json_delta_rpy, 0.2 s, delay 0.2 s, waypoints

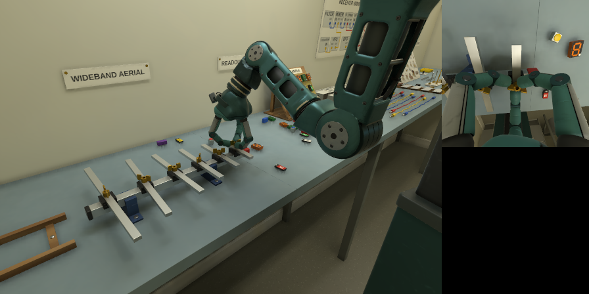R 369 111 69, 4 -6 -100, -26 -96 5, 13, tips 0 -16 136, 10 6 136, -14 8 137. Base. Camera -196 384 368, 83 -34 -44, -38 -92 0

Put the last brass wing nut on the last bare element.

{"arm": {"position": {"x": 0.2, "y": -1.0, "z": -3.8}, "rotation": {"roll": 0.4, "pitch": 0.1, "yaw": -12.0}, "grip": 0.00, "thumb": {"thumb_x": 0.0, "thumb_y": 1.8, "thumb_z": -0.5}, "index": {"index_x": -6.0, "index_y": -1.0, "index_z": -3.9}, "middle": {"middle_x": 8.0, "middle_y": -2.0, "middle_z": -4.1}}}
